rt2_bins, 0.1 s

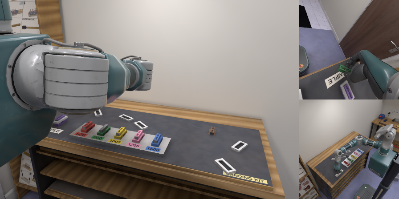R 374 250 81, 0 0 -100, -60 80 0, 11, tips 15 31 124, 24 56 126, 7 58 126, -10 41 58, -22 41 53. Base. Camera -244 -396 456, 89 29 -36, 32 -95 1

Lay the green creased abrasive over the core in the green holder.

0 131 114 129 128 128 120 255 128 128 128 128 128 128 128 128 128 128 128 128 128 128 128 128 128 128
